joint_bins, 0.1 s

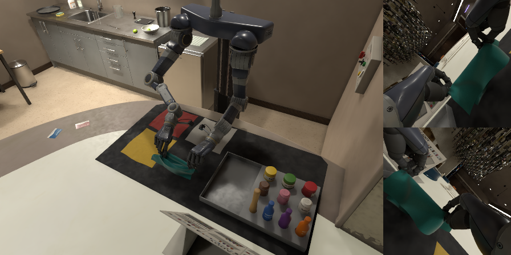R joints 8 45 -86 76 -23 -45 70, 566 122 105, 54 13 -83, 71 47 53, 0, tips 15 56 118, 27 56 126, 4 42 119, -10 43 56, -22 42 51. L joints 21 -5 -2 102 31 -33 -43, 525 291 105, 54 12 -84, -84 11 -53, 0, tips 17 -58 117, 25 -60 125, 5 -40 118, -10 -43 56, -22 -42 51. Torso joints 791. Base. Camera 1011 797 989, -51 -53 -67, -69 72 -4

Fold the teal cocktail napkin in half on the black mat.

127 122 129 124 104 130 143 0 128 128 128 128 128 128 128 128 128 128 128 128 128 128 128 124 124 132 123 158 143 97 0 128 128 128 128 128 128 128 128 128 128 128 128 128 128 128 128 128 128 128
